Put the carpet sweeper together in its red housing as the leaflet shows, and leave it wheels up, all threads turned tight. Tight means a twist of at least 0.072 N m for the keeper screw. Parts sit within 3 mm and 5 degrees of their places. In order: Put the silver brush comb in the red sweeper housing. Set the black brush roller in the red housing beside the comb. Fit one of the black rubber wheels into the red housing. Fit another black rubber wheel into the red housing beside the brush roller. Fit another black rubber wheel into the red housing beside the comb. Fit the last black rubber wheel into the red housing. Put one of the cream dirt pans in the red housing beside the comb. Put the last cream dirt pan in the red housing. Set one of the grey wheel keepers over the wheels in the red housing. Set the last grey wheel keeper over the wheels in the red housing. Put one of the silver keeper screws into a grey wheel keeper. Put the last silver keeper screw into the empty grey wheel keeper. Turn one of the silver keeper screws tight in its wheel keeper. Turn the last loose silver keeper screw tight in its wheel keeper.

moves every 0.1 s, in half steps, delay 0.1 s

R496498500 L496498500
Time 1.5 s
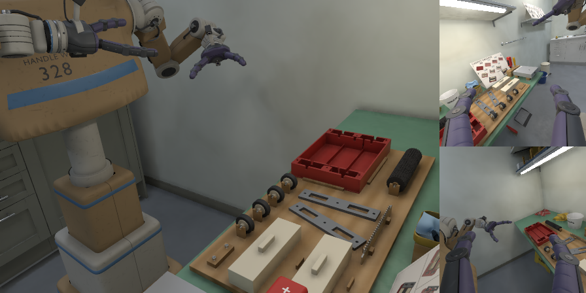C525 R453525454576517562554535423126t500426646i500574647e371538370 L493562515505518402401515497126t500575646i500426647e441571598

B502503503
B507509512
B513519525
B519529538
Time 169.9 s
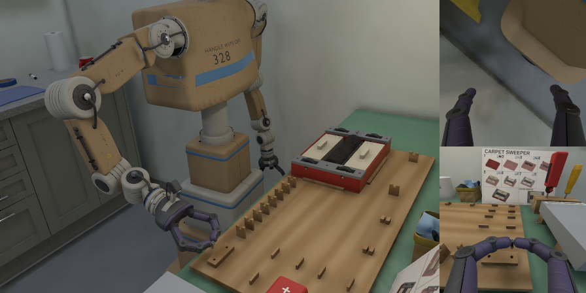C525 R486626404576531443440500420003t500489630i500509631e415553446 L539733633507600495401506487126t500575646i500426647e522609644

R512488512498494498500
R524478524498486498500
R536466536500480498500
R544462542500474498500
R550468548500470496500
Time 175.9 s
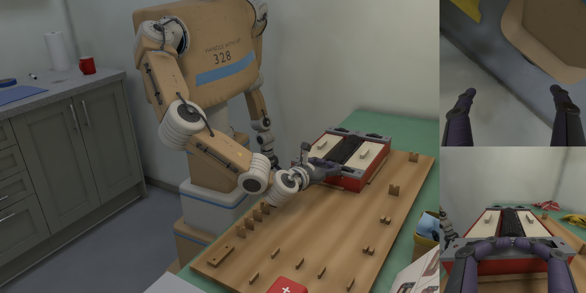C525 R564625480566516573574500433003t500490630i500510631e471575448 L539733633507600495401506487126t500575646i500426647e522609644

Rt500496500i500504500
Rt500494501i500506500
Rt500495500i500506500
hold
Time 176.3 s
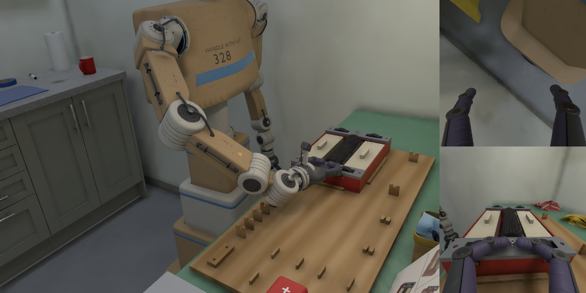C525 R564625480566516573574500433014t500485630i500515631e471575448 L539733633507600495401506487126t500575646i500426647e522609644

hold
Rt500498500
hold
hold
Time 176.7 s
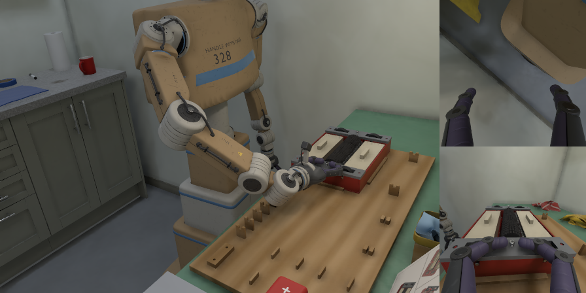C525 R564624480566516573574500433015t500484630i500516631e471575448 L539733633507600495401506487126t500575646i500426647e522609644

Rt500498501
hold
R498496502498500500500t500498501
R498480502492496500500
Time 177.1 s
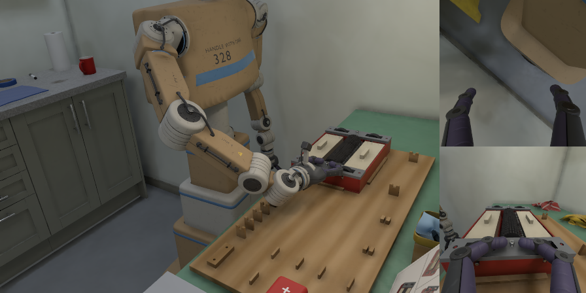C525 R564624480566516573574500433016t500483630i500516631e471575448 L539733633507600495401506487126t500575646i500426647e522609644

R498468502480490498500
R500468500452476494500
R500478500426460492500t500501500e550384472
R500482500406450492500
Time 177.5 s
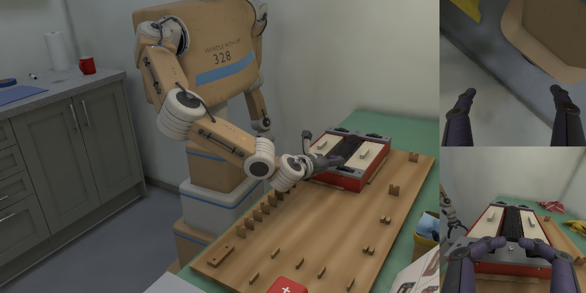C525 R564620480553542574585474454017t500483631i500516631e475561443 L539733633507600495401506487126t500575646i500426647e522609644

R500486500400448491500
R498486500398444489500
R496488500402440486500e558396526
R496490500418426474500e546434528
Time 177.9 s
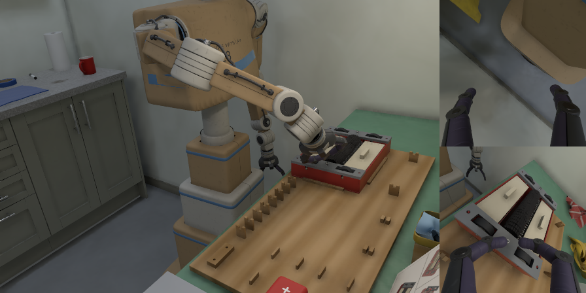C525 R563619479535580548587453516017t500483630i500516631e487535444 L539733633507600495401506487126t500575646i500426647e522609644

R498494502436410466500e538466526
R500496502448402462500e532476524
R500498504452400462500e526484520
R500496504454398464500e524488518
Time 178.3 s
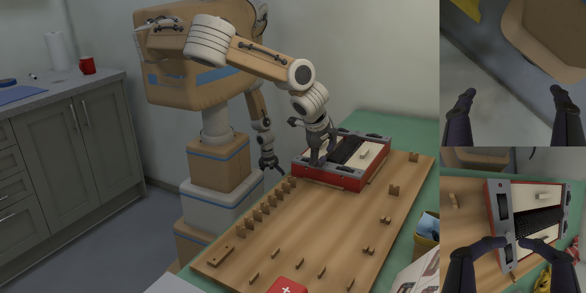C525 R563619479528588538538453580017t500483630i500516631e492529448 L539733633507600495401506487126t500575646i500426647e521609644

R500496504458398470500
R500496502458396470500e528488524
R500498504460394472500e524494520
R498498504462392474500e524494522
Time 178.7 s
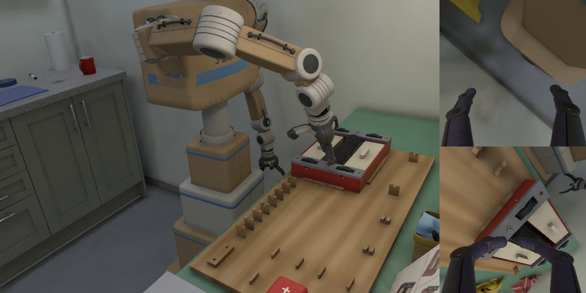C525 R563619479522592532473474593017t500483630i500516631e497527452 L539733633507600495401506487126t500575646i500426647e522609644

R500498502464392476500e528492526
R498498502466392478500e526492526
R498496502466390480500e524492524
R498498502468390484500e526494528
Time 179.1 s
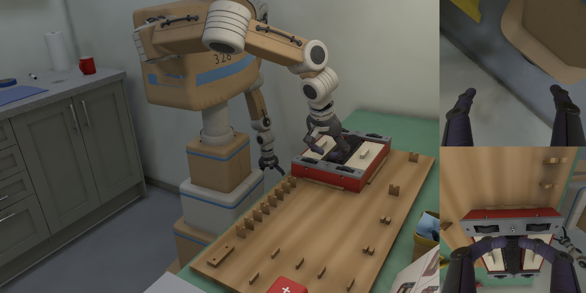C525 R563620479516596523413502549017t500483630i500516631e502525457 L539733633507600495401506487126t500575646i500426647e522609644

R500498502470388486500e528492532
R500500502474386488500e528498532
R500498502476388490500e526496532
R498498504478388494500e524500530
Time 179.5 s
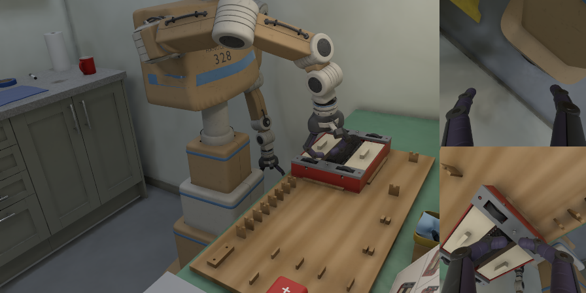C525 R563620479509598515405513471017t500483630i500516631e507524463 L539733633507600495401506487126t500575646i500426647e522609644

R498496502478386494500e526502534
R498498502480388498500e524506532
R498498502482386500500
R498498502486394502500e524504536
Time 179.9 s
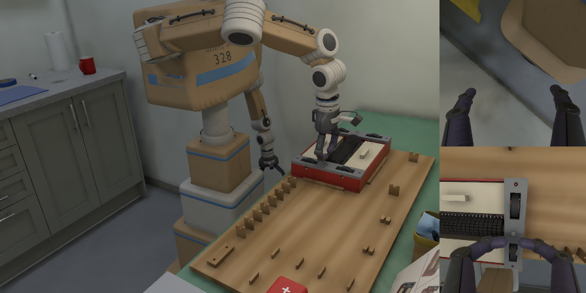C525 R563620479503600506456506411017t500483630i500516631e511524470 L539733633507600495401506487126t500575646i500426647e521609644

R498500502488408504500
R496516500492442502500
R498526500496472500500
R496520500
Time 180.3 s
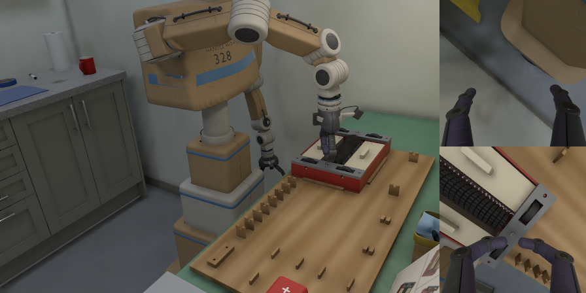C525 R563624479500600500500500400017t500483630i500516631e514525474 L539733633507600495401506487126t500575646i500426647e522609644

hold
hold
R498498500
hold
hold
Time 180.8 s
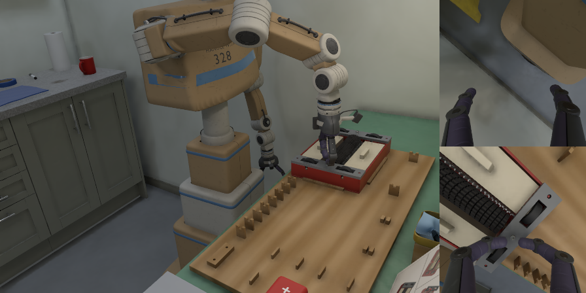C525 R563624479500600500500500400017t500483630i500516631e514526474 L539733633507600495401506487126t500575646i500426647e522609644

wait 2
R496496498
hold
R496498498
hold
R496498500
hold
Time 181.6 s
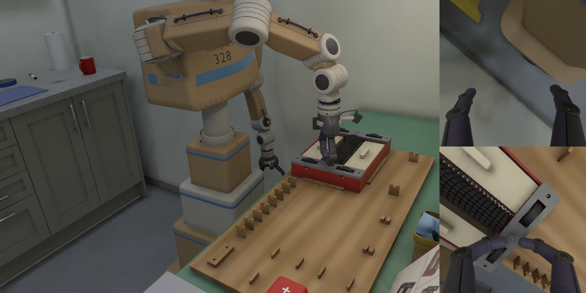C525 R563624479500600500500500400017t500483630i500516631e514526474 L539733633507600495401506487126t500575646i500426647e522609644

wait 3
R498506500
R498514502t500505500i500495500
hold
Ri500495500
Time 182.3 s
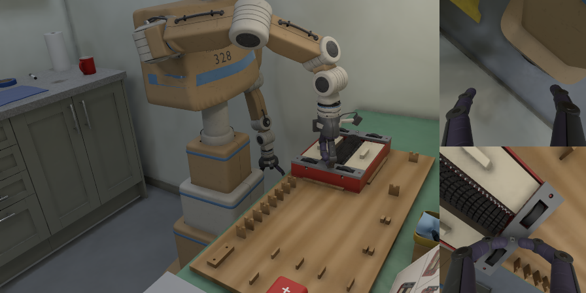C525 R563626479500600500500500400009t500487630i500513631e515527474 L539733633507600495401506487126t500575646i500426647e522609644

Rt500504500i500495500
Ri500495500
Rt500504500i500495500
Rt500502498i500495497
Rt500502497i500495496
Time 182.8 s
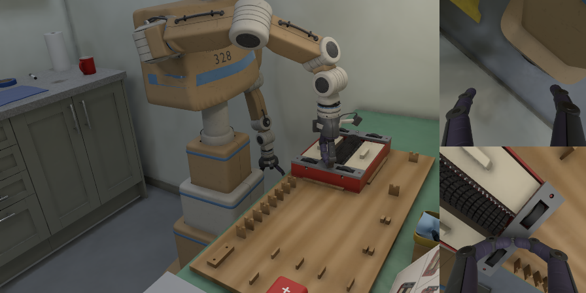C525 R563626479500600500499500400003t500490631i500510631e515527474 L539733633507600495401506487126t500575646i500426647e522609644

R498500500500506500500
R498500500500544500500
R498500502500588500500
R496500500500612500500
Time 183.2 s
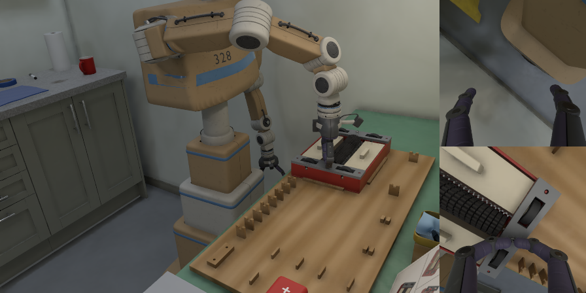C525 R563626479500600500470500405003t500490629i500509630e514529473 L539733633507600495401506487126t500575646i500426647e522609644

R496498500498616500500i500494497
R496498500498616500500
R498500500500618500500t500503499i500493497
R498500500500616500500
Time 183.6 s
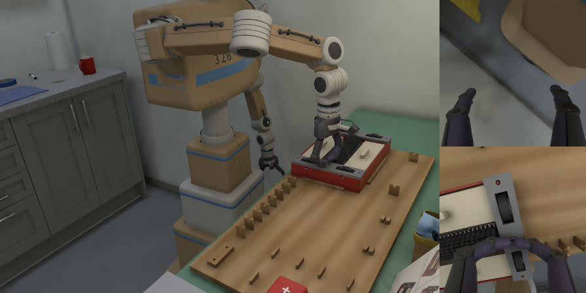C525 R563626479500600500406500466003t500489629i500509630e514534471 L539733633507600495401506487126t500575646i500426647e522609644

R498500500500616500500t500505498i500492496
R498500500500616500500i500491495e502514500
R498500500500616500500e504504502
R498500500500614500500t500506497i500489494e500498504
